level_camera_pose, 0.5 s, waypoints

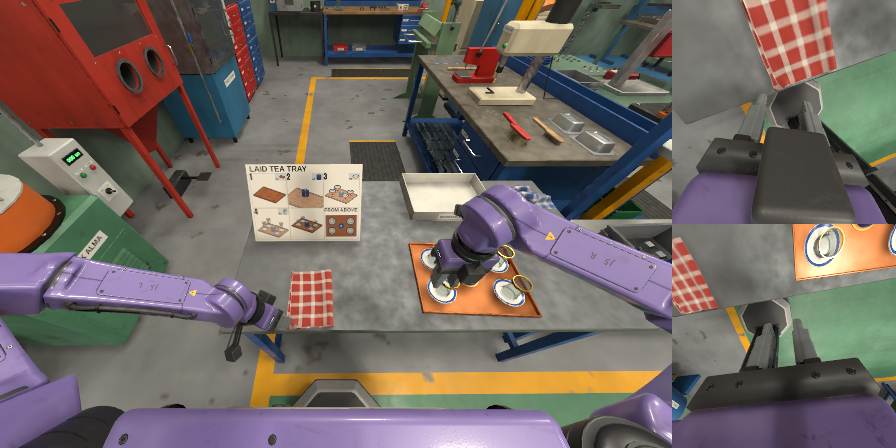R 237 456 223, 0 100 0, 100 0 2, 27. L -156 626 196, 26 95 16, 88 -16 -45, 48. Base. Head 0 50. Camera 1542, 0 77 64, 100 0 0
R559614306500600500600500502027 L461656299526595516588484455048 B500500500 E500500

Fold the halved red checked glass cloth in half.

L465662299517594531570510429051
